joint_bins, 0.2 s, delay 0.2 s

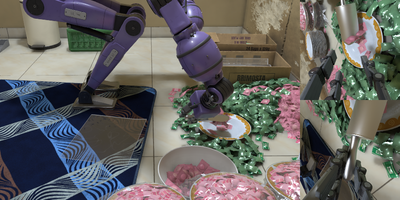R joints 62 63 -65 39 136 -69 -56, 434 -415 123, -27 59 -76, 17 -75 -64, 19. L joints 88 27 -91 72 -17 -13 1, 560 -217 168, 29 -73 -62, -52 42 -74, 50. Torso joints 19. Camera 276 -1444 745, 0 88 -47, 100 0 0

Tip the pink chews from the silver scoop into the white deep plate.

128 128 128 128 128 128 128 0 128 128 128 128 128 128 128 99 128
